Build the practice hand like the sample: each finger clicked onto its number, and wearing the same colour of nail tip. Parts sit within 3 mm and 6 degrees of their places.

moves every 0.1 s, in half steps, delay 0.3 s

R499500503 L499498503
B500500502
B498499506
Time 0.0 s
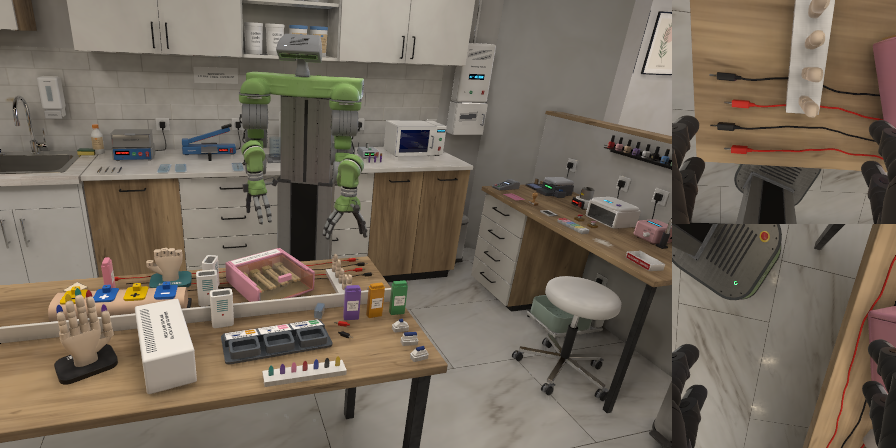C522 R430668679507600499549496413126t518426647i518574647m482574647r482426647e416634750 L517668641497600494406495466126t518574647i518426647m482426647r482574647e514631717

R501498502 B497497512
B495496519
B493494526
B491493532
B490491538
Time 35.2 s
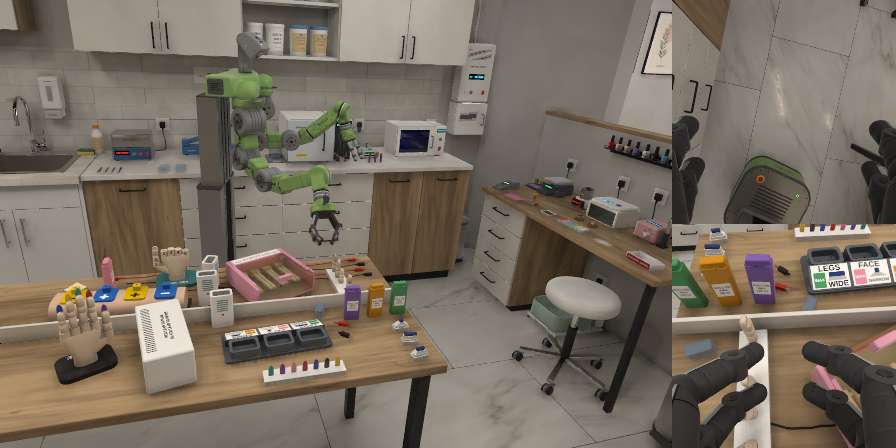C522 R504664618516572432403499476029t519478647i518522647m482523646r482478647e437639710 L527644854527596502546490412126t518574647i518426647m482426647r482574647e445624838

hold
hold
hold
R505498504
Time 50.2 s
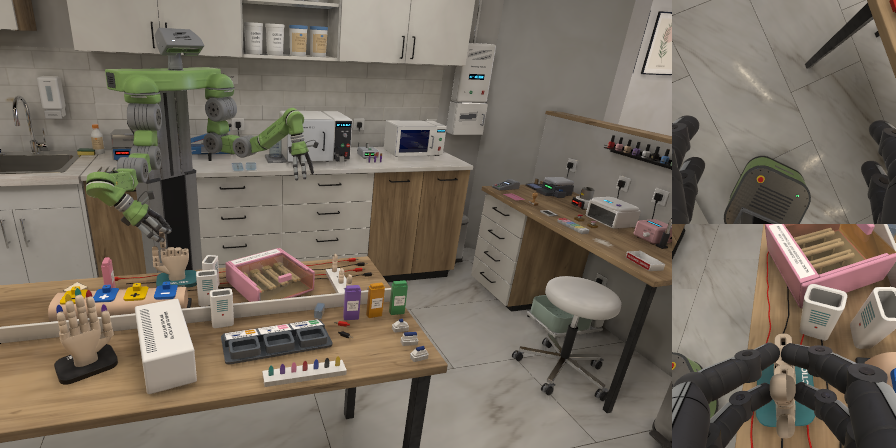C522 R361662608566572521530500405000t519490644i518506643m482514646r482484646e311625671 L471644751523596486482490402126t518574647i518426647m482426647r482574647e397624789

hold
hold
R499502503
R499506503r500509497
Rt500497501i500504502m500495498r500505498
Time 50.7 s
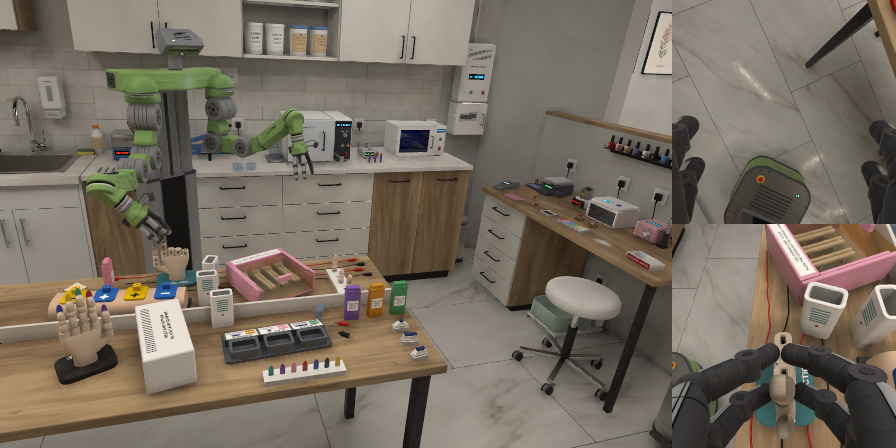C522 R361663608566572521530500405000t519490644i518506643m482514646r482484646e312625671 L471644751523596486482490402126t518574647i518426647m482426647r482574647e397624789

Rt500492502i500511503m500503500r500499500
Rt500489502i500515503m500508500r500494500
Rt500491501i500513502m500508500r500494500
hold
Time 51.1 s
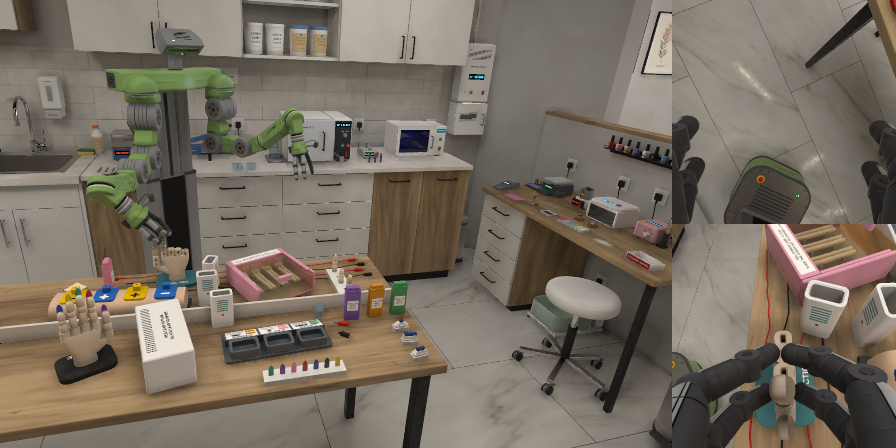C522 R361664608566572521530500405002t519489645i518507643m482514646r482484646e312626671 L471644751523596486482490402126t518574647i518426647m482426647r482574647e397624789

hold
hold
hold
hold
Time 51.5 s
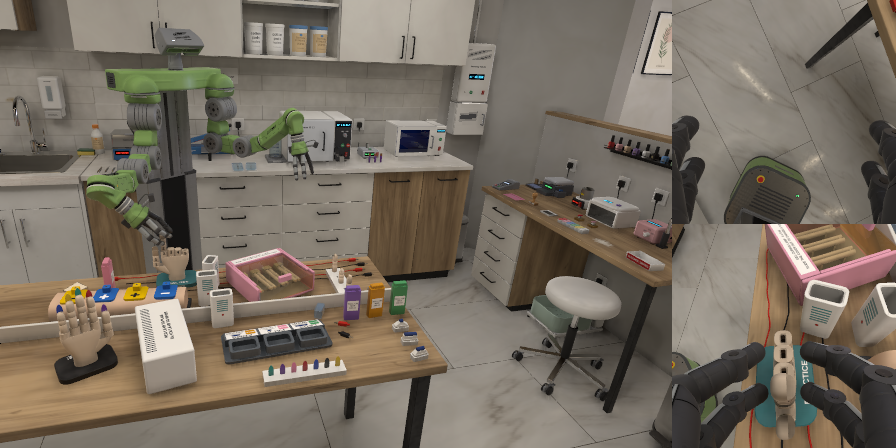C522 R361664608566572521530500405028t519478646i518521646m482522646r482478646e311626671 L471644751523596486482490402126t518574647i518426647m482426647r482574647e397624789

hold
R499474503
R500448504
R503434505
R504440507
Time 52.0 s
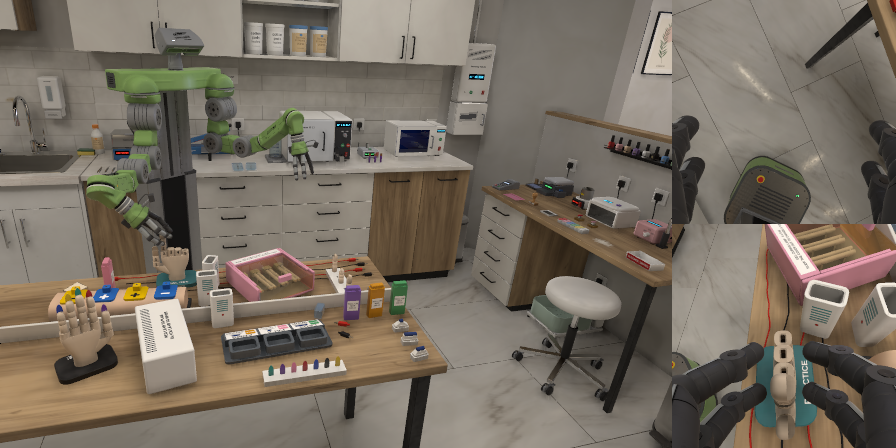C522 R361664608566572521530500405029t519477646i518523646m482523646r482477646e312626671 L471644751523596486482490402126t518574647i518426647m482426647r482574647e397624789

R503462505
R500484504
hold
Rt500502500i500498500m500498500r500502500
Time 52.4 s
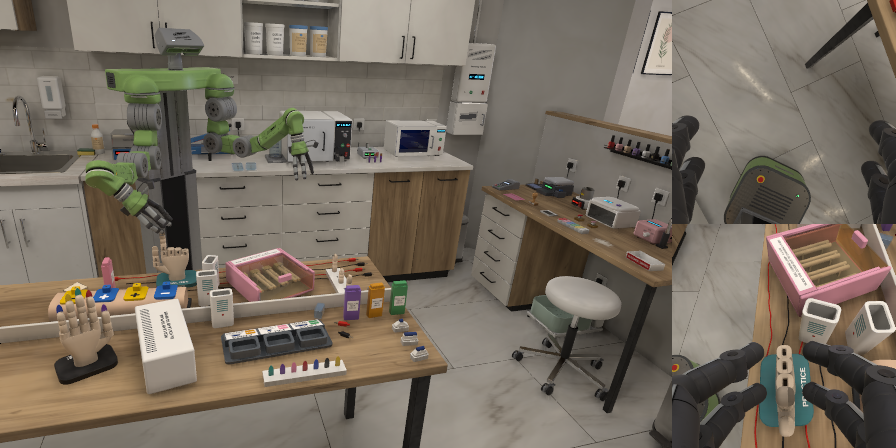C522 R361652608566572521530500405029t519477646i518523646m482523646r482477646e312620671 L471644751523596486482490402126t518574647i518426647m482426647r482574647e397624789

Rt500504500i500496500m500496500r500505500
Rt500504500i500496500m500496500
R499498503t500504500i500496500m500496500r500505500
Rt500504500i500496500m500496500r500505500
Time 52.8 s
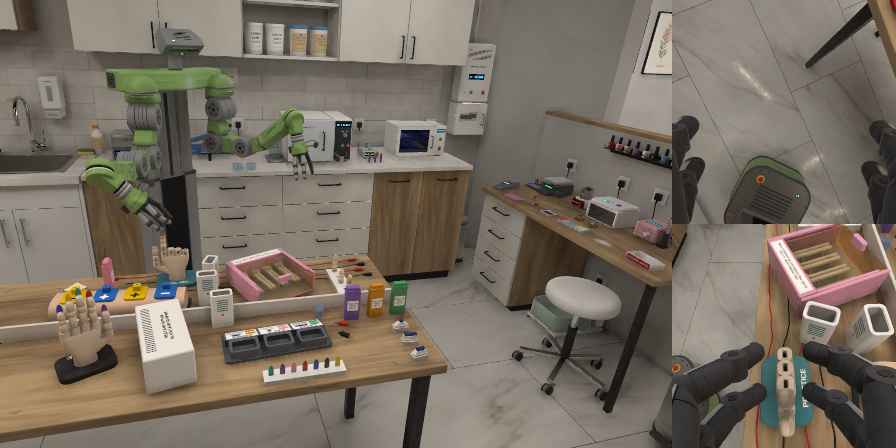C522 R361651608566572521530500405027t519479646i518522646m482522646r482478646e312619671 L471644751523596486482490402126t518574647i518426647m482426647r482574647e397624789

Rt500504500i500496500m500496500r500505500
Rt500504500i500496500m500496500r500505500
Rt500504500i500496500m500496500r500505500
Rt500504500i500496500m500496500r500505500
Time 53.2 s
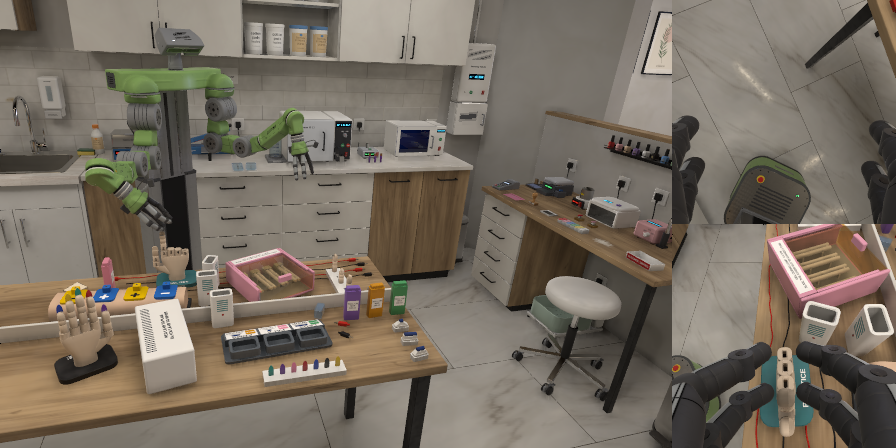C522 R361651608566572521530500405017t519484646i518517646m482517646r482484646e312619671 L471644751523596486482490402126t518574647i518426647m482426647r482574647e397624789

Rt500504500i500496500m500496500r500505500
Rt500504500i500496500m500495500r500505500
Rt500504500i500495500m500495500r500505500
Rt500504500i500495500m500495500
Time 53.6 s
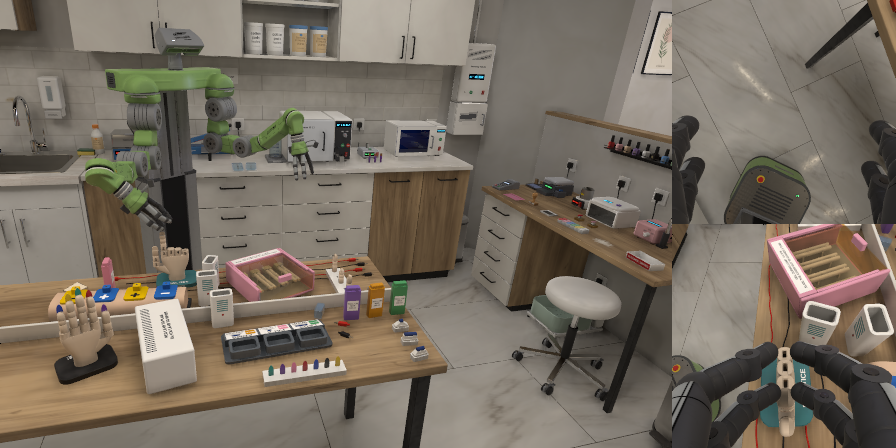C522 R361651608566572521530500405007t519489646i518512646m482512646r482490647e312619671 L471644751523596486482490402126t518574647i518426647m482426647r482574647e397624789

Rt500504500i500495500m500495500
R499500503t500502499i500497498m500496498r500505498
R499506503t500505498i500492497m500492497r500509497
R499516503t500504498i500494497m500494497r500507497
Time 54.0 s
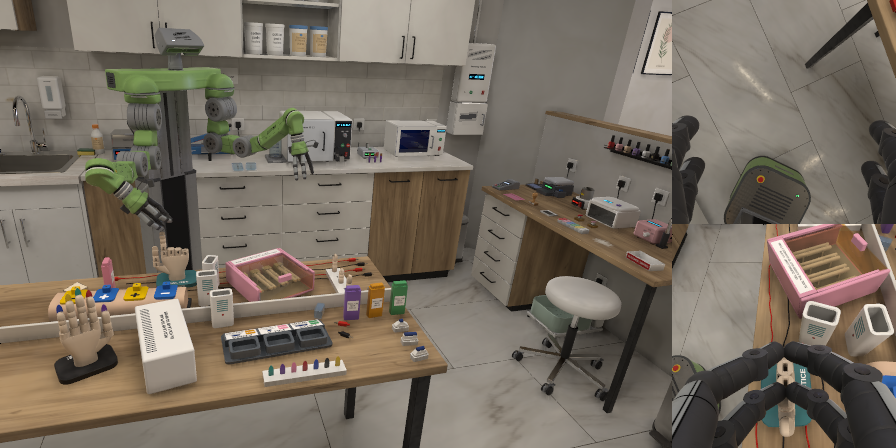C522 R361651608566572521530500405000t519494647i518508647m482508647r482494647e312619671 L471644751523596486482490402126t518574647i518426647m482426647r482574647e397624789

R499522503
R499524503
R499524503m500494498r500507497
R497528504
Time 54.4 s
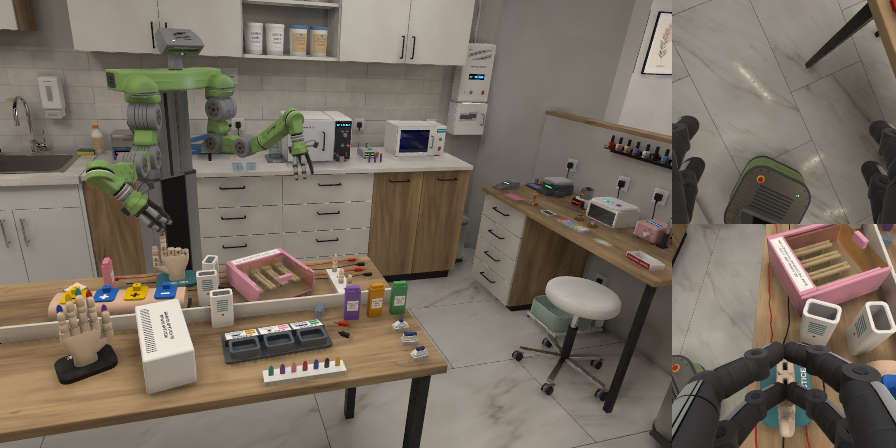C522 R361654608566572521530500405000t519494646i518507646m482507647r482495647e312620671 L471644751523596486482490402126t518574647i518426647m482426647r482574647e397624789

R496528502
Ri500495498m500496499
hold
Rt500503499
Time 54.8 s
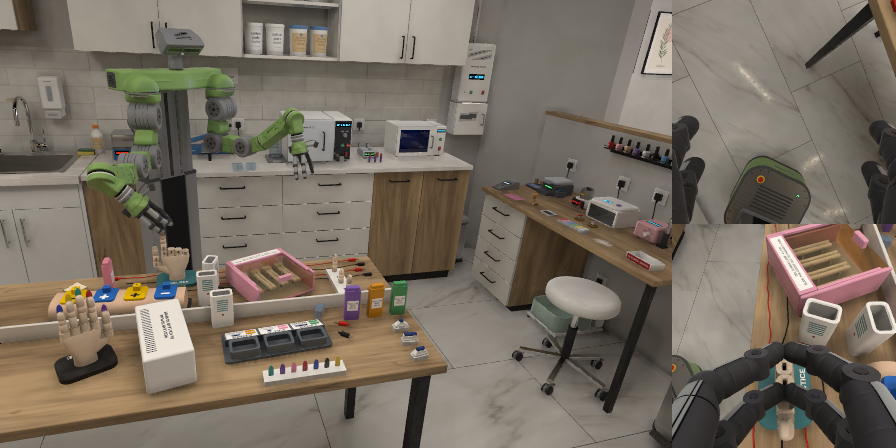C522 R362654609567572520530499405000t519494646i518507646m482506646r482494647e312621671 L471644752523596485482489402126t518574647i518426647m482426647r482574647e397624789

R496522500
R496500500e500502500
R492474498503502501500t500503498i500496498m500496499r500507498e497492499
R482464487502514499500t500498499i500501499m500501500r500500499
R463462475499532498500t500489500i500510500m500511500r500488500
